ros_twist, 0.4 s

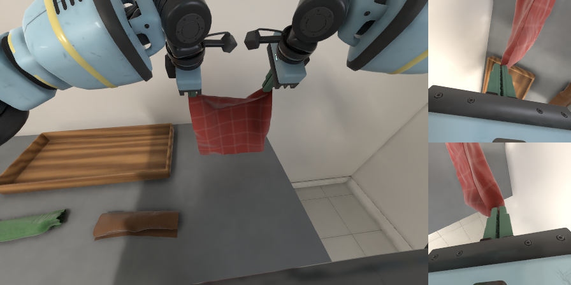R 574 -208 309, 53 1 -85, 85 -1 53, 3. L 574 1 306, 52 0 -85, -85 1 -52, 2. Base. Head -7 45. Camera 167 -10 510, 71 -9 -70, -12 -99 0

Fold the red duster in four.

right_twist: {linear: {x: -0.024, y: -0.010, z: -0.035}, angular: {x: -0.02, y: 0.04, z: 0.00}}
right_gripper: {position: 0.003}
left_twist: {linear: {x: -0.023, y: 0.007, z: -0.033}, angular: {x: 0.00, y: 0.03, z: 0.00}}
left_gripper: {position: 0.003}
cmd_vel: {linear: {x: 0.000, y: 0.000}, angular: {z: 0.000}}
head: {pan: 0.00, tilt: 0.00}
